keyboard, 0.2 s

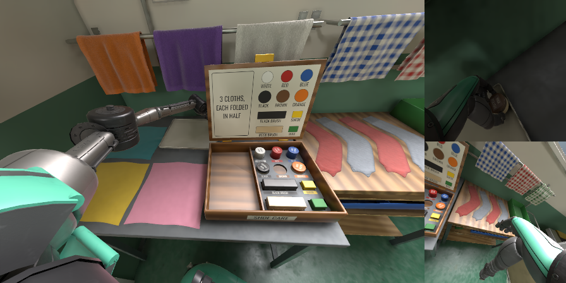R 490 152 60, 0 100 0, 43 0 90, 96, tips 15 -12 123, 21 106 124, 4 106 125, -13 107 122, -28 104 102. L -19 464 659, 14 99 4, -18 7 -98, 28, tips 15 -17 124, 15 -76 125, 6 -43 72, -10 -40 64, -21 -39 58. Base. Head 26 35. Camera 491, -4 67 74, 100 6 0

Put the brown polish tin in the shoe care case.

L> x15 thumb 0 -10 -1 index 1 10 -2 middle 0 0 -3 ring 0 0 -3 little -1 0 -2
